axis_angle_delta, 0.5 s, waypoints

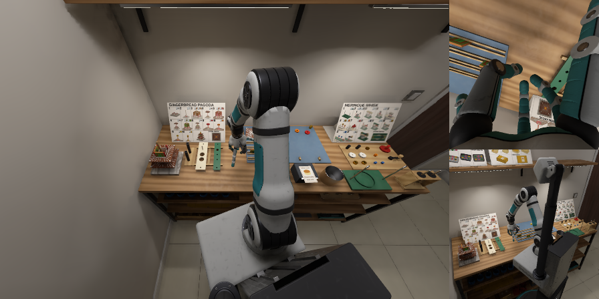R 520 -124 1021, -1 -14 -99, 85 52 -8, 21, tips 0 -18 146, 111 -36 131, 11 15 147, -11 15 147, -112 -37 129. Base. Camera 13 160 1761, 58 -22 -78, -35 -94 0

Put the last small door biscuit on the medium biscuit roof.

position: -2.0 -13.2 -4.2; rotation: -0.08 -0.01 -1.00 33.4; gripper: 2.1; thumb: 0.0 0.0 0.0; index: 0.2 0.0 -0.1; middle: 0.0 0.0 0.0; ring: 0.0 0.0 0.0; little: 0.0 0.0 0.0
base: 0.0 0.0 0.0
